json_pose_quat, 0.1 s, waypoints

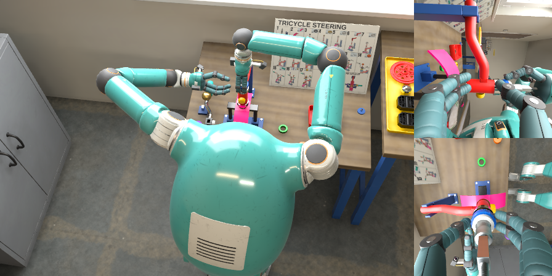R 435 89 291, 0 0 -100, -99 -12 0, 42, tips 0 -30 145, 12 29 147, -12 29 147. L 468 167 219, 13 -99 -2, -1 -2 100, 42, tips 0 30 146, 12 -29 147, -12 -29 147. Base. Camera -630 -194 1704, 48 21 -85, 29 -95 -7
{"right": {"position": [0.435, 0.089, 0.291], "rotation": [0.002, -0.748, 0.664, 0.001], "gripper": 0.042, "thumb": [0.000, -0.030, 0.145], "index": [0.012, 0.029, 0.147], "middle": [-0.012, 0.029, 0.147]}, "left": {"position": [0.468, 0.167, 0.219], "rotation": [0.700, 0.711, 0.044, 0.050], "gripper": 0.042, "thumb": [0.000, 0.030, 0.146], "index": [0.012, -0.029, 0.147], "middle": [-0.012, -0.029, 0.147]}, "base": [0.000, 0.000, 0.000]}

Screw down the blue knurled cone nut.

{"right": {"position": [0.435, 0.089, 0.290], "rotation": [0.002, -0.936, 0.353, -0.002], "gripper": 0.034, "thumb": [0.000, -0.027, 0.145], "index": [0.012, 0.024, 0.147], "middle": [-0.012, 0.024, 0.147]}, "left": {"position": [0.468, 0.167, 0.218], "rotation": [0.705, 0.706, 0.048, 0.050], "index": [0.012, -0.028, 0.147]}}
